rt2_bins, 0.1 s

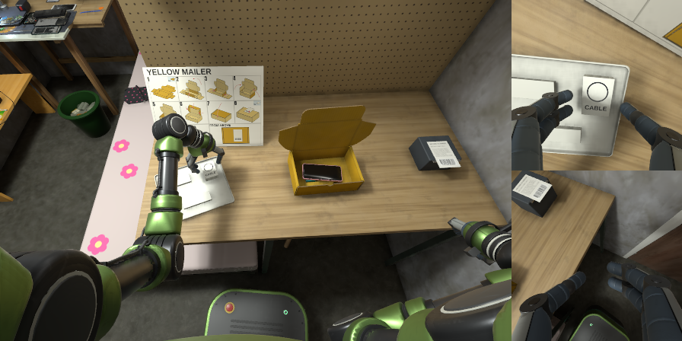R 320 -518 192, 31 -38 -87, -78 -63 0, 30, tips 0 -24 145, 12 22 146, -12 23 146. L 578 215 56, -1 0 -100, 43 -90 0, 65, tips 0 41 145, 12 -41 146, -12 -41 147. Base. Camera 101 4 829, 51 4 -86, 7 -100 0

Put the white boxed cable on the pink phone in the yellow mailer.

0 128 128 128 128 128 128 195 128 128 128 128 128 128 128 128 128 128 128 123 128 128 128 142 128 128 128 128 128 128 128 128 128 128 128 128
